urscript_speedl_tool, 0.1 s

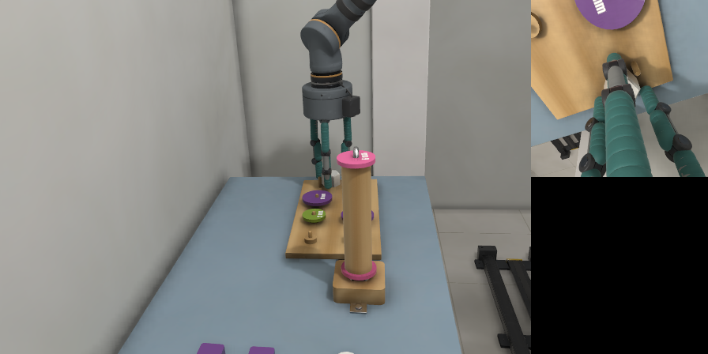R 100 444 1021, 0 100 0, -97 0 -23, 48. Base. Camera 476, -4 39 92, 100 9 0

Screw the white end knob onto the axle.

speedl(in_tool([0.000, 0.000, 0.000, 0.00, 0.00, 0.00]), a=5)
rq_move(159)
set_base([0.000, 0.000, 0.00])
